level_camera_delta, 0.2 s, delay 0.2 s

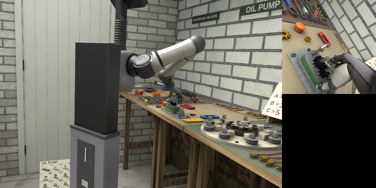R 225 286 1494, 5 100 -3, 84 -2 54, 63, tips 12 1 104, 18 77 106, 3 77 105, -11 78 103. Base. Camera 1203, 1 16 99, 100 -6 0

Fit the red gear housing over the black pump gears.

R507466510501500500501t500500500i500500500m500501500r500500500 B500500500
